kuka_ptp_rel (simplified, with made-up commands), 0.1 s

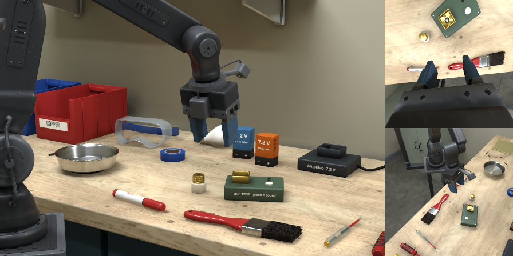R joints -15 6 114 10 48 -37, 384 76 148, 18 18 -97, 72 -70 0, 56. Camera 92 -1075 440, 21 95 -23, 98 -21 0

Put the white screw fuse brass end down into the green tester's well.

PTP_REL {A1 -1.22, A2 0.72, A3 1.22, A4 3.05, A5 -2.59, A6 -5.52}
